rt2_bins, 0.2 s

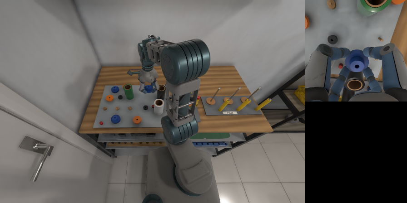R 513 208 116, 1 0 -100, 81 -58 0, 50, tips 0 -32 157, 35 0 157, 0 37 157, -34 0 157. Base. Head 2 55. Camera 12 166 687, 57 2 -82, 3 -100 0

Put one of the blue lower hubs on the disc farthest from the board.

0 128 109 159 128 128 133 199 128 128 128 128 128 128 128 128 128 128 128 128 128 128 128 128 128
